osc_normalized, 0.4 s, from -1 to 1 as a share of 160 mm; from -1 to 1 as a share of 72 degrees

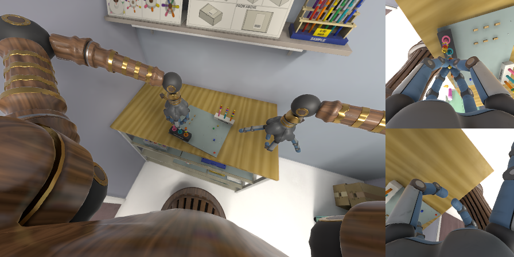R 494 -320 991, 0 0 -100, -98 22 0, 18, tips 0 -19 163, 146 0 157, 0 19 163, -146 0 158. L 519 179 997, 1 0 -100, 98 21 1, 8, tips 0 13 178, 13 -1 178, 0 -14 178, -14 1 178. Base. Camera 105 13 1619, 53 11 -84, 19 -98 0

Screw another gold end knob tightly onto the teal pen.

[0.000, 0.000, 0.000, 0.000, 0.000, 0.000, 0.81, 0.000, 0.000, 0.000, 0.000, 0.000, 0.000, 0.000, 0.000, 0.000, 0.000, 0.000, 0.000, -0.002, 0.005, -0.001, 0.002, 0.002, -0.574, 1.00, 0.000, 0.000, 0.000, 0.000, 0.000, 0.000, 0.000, 0.000, 0.000, 0.000, 0.000, 0.000, 0.000, 0.000, 0.000]
